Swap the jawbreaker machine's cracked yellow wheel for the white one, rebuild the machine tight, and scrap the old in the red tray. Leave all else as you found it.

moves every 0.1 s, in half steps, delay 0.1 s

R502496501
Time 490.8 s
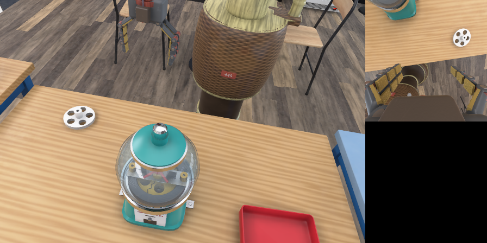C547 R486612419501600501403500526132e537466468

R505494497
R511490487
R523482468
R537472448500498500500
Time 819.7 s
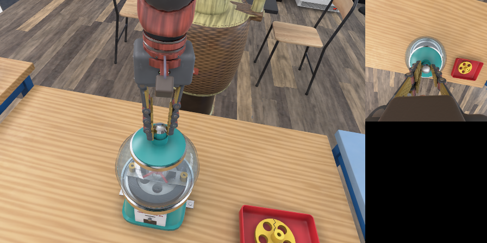C547 R499599338500600500600500503028e518483431

hold
hold
hold
R500498502
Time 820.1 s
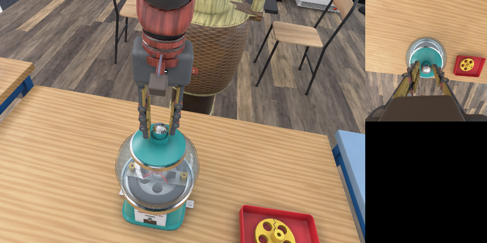C547 R498599339500600500600500501038e518483431

hold
hold
hold
R499496502500466500500
R499496502500432500500
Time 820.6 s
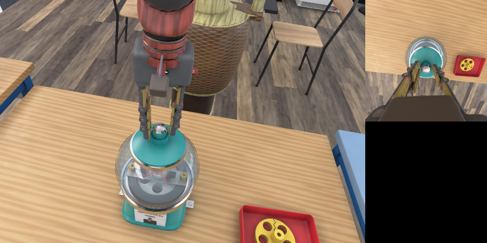C547 R499599339500600500600500501038e518483431

R499496502500404500500
R499496504500388500500
R499496504500380500500
R499498504500380500500
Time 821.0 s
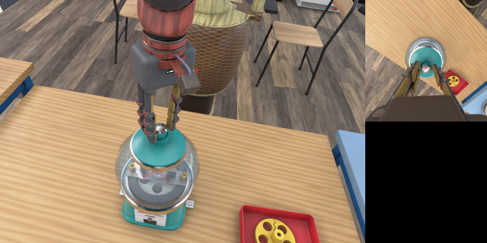C547 R498599339500600500580500561038e518483431

R499498502500380500500
R497496503500380500500
R497496503500380500500
R499496502500380500500
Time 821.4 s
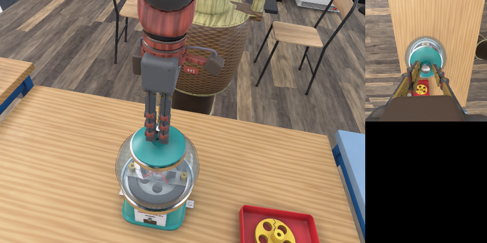C547 R498599339500600500493500600038e518483431

R499496502500380500500
R499496502500380500500
R499498504500380500500
R499498502500382500482
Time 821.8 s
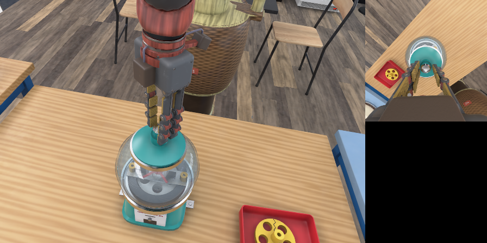C547 R498599339500600500419500559038e518483431

R499496502498394500500
R499496502498414500500
R499496504500450500500
R499496502500488500500
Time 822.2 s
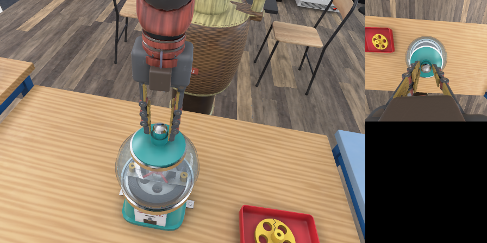C547 R498599339500600500400500493031e518483431

R499496502500530500500
R499496502500566500500
R499496502500596500500
R499496502500612500500
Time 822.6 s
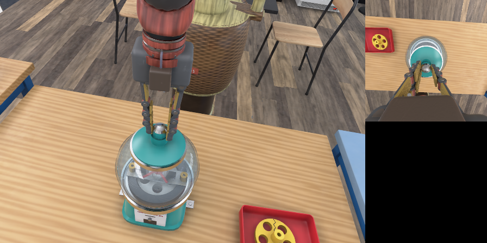C547 R499599339500600500402500522028e518483431

R497496503500618498500
R497496503500620498500
R497496503498622500500
R497496505498622500500
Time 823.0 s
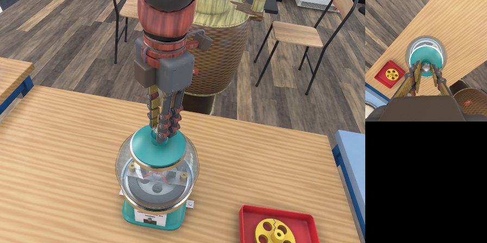C547 R499599339500600501453499588028e518483431

R495496505498620499500
R495496505498616499500
R495496505498592500500
R496496507500566500500
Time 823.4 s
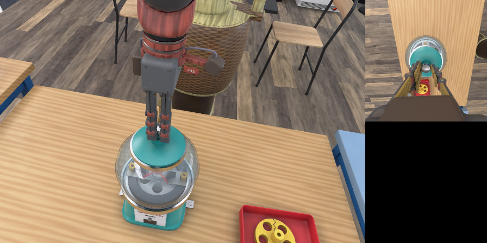C547 R499599338501600500535500594028e518483431

R496496507500548500500
R496496507500540502500
R496496507500538502500
R498496507500538500500
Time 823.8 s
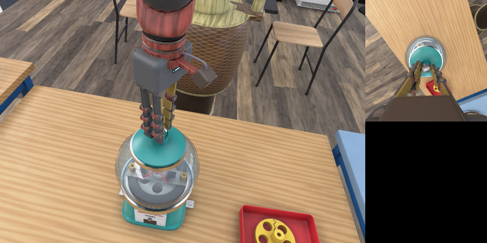C547 R499599338500600500564500576028e518483431

R498496507500540500500
R498496507500540500500
R498496507500538500500
R498496507502534500500
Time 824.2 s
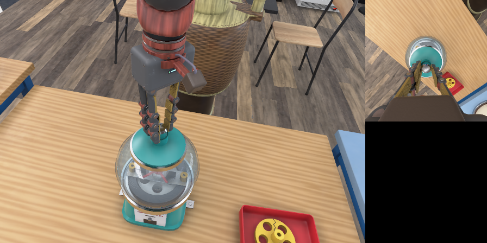C547 R499599338500600499582500557028e518482431

R498496507502524500500
hold
hold
R499496504500502502516
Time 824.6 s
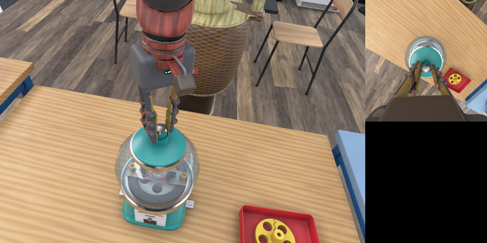C547 R499599338501600500589500545028e518483431

hold
R499496504500500500500
hold
hold
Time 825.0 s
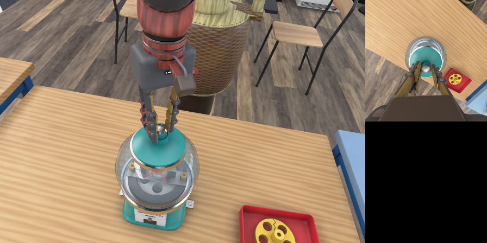C547 R499599338500600500589500545029e518483431

hold
R499498502
hold
R499496502
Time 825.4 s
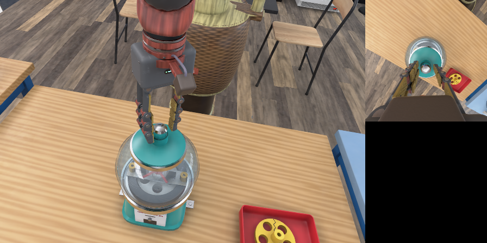C547 R499599339500600500589500545044e518483431

R499484504
R499468504
R499446504498496500500
R500434508500490500540
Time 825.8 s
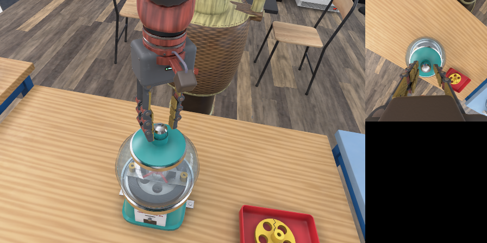C547 R499596339500600500589500545044e519481433

R501438514500476500540
R501454522500460500540
R504462532500440500540
R505464538500426500540
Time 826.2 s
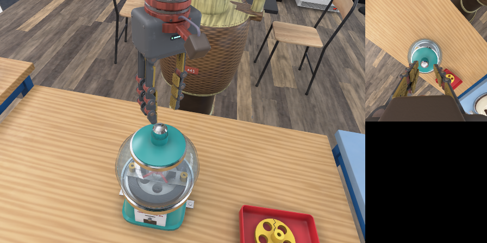C547 R499585342500600500577500564049e520475439

R506464542500420500540
R506466542500420500539
R506470535502430501500
R505476528502446501500
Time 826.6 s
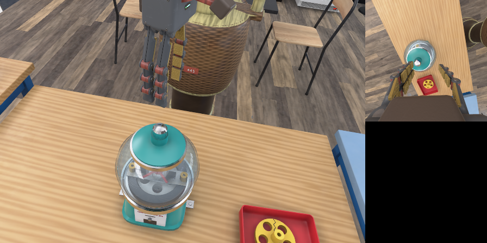C547 R501578350500600499530501595083e522469447

R502484518502464500500
R499490515500478500500
R498492509500490500500
hold
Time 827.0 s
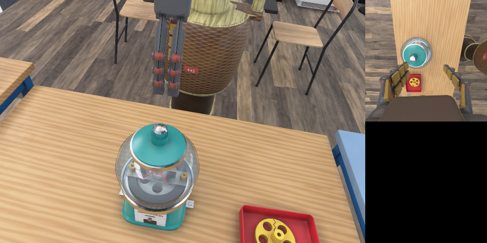C547 R501575353500600500506500600100e522468450

hold
hold
hold
hold
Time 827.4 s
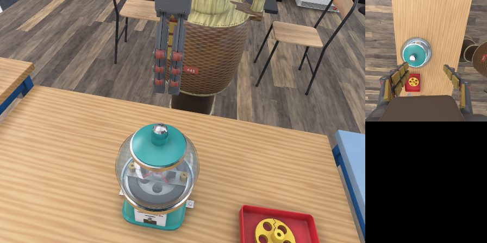C547 R501575353500600500506500600100e522468449

hold
hold
hold
hold
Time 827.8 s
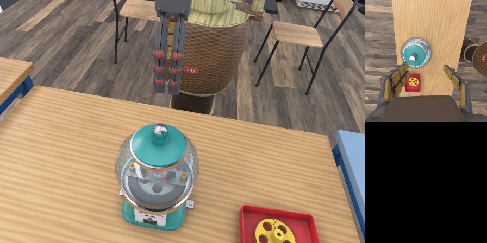C547 R501575353500600500506500600100e522468449

hold
hold
hold
hold
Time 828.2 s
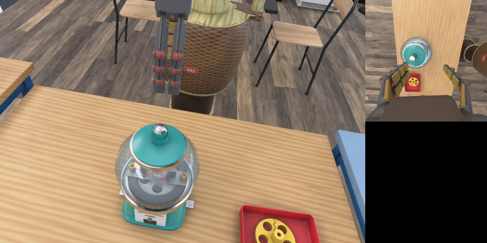C547 R501575353500600500506500600100e522468449

done
